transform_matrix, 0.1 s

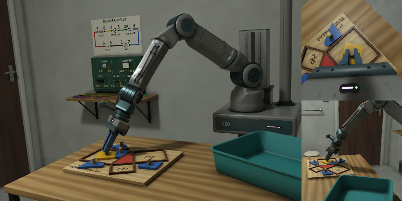R 606 -407 46, 41 -33 -85, -63 -78 -1, 14. Base. Camera 1598 325 443, -87 -46 -18, -46 89 -6
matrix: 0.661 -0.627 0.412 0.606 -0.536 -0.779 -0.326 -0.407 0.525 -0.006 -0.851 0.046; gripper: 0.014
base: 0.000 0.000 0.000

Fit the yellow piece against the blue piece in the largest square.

matrix: 0.660 -0.627 0.413 0.606 -0.537 -0.779 -0.325 -0.406 0.525 -0.007 -0.851 0.046; gripper: 0.032
